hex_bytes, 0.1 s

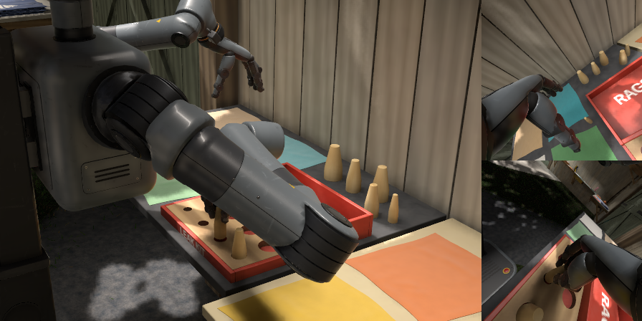R -43 637 1183, -1 100 2, -65 -2 76, 12, tips 17 31 124, 25 61 125, 6 60 125, -14 43 56. L -8 464 1495, 0 100 0, -86 0 -51, 96, tips 17 13 122, 29 -106 123, 6 -107 125, -18 -107 121. Base. Camera 722, 0 40 92, 100 0 0

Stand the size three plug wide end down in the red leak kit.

800800800800800800FFF800800800800800800800800800800800800800800800800800800000800800800800800800800800800800800800800800800
